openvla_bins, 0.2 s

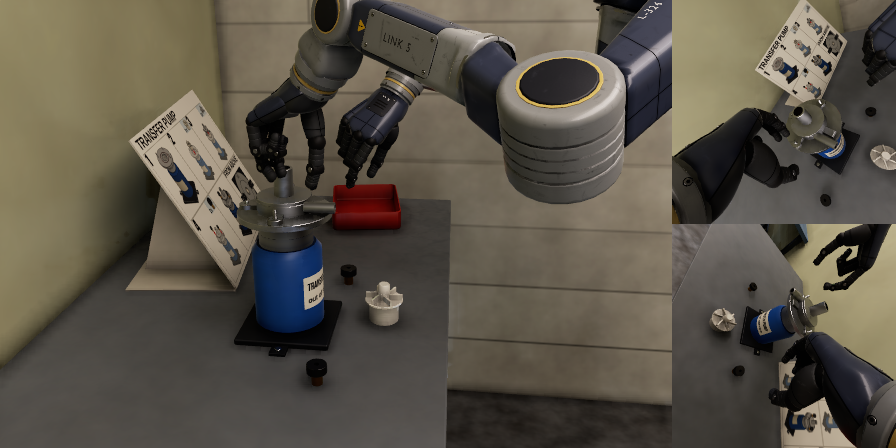R 43 -80 1141, -26 81 53, -58 31 -75, 29, tips 15 17 124, 16 78 126, 6 44 74, -10 40 66, -21 39 60. L -55 -65 906, 3 92 39, 77 23 -59, 46, tips 15 -17 124, 24 -77 125, 6 -78 125, -10 -40 66, -22 -39 59. Base. Camera 538, -2 -93 -37

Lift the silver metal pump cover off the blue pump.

128 127 128 128 128 128 77 128 128 128 128 128 128 128 128 128 128 128 128 128 128 128 120 100 145 125 122 125 130 128 130 128 128 126 128 128 128 128 128 128 128 128 128 128 128 128 128
